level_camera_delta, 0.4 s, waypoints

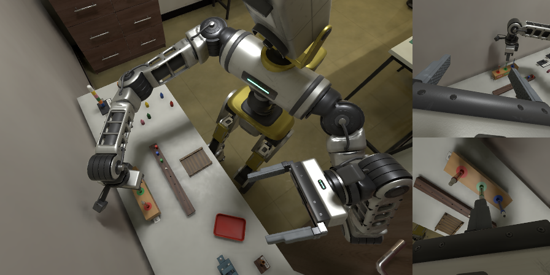R -226 673 141, 1 100 1, -99 0 11, 0. L 119 390 47, -93 31 -20, -10 30 95, 110. Base. Camera 1634, 3 90 43, 100 -3 0

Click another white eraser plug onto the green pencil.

R499508502500500500500 L500500500 B500500500
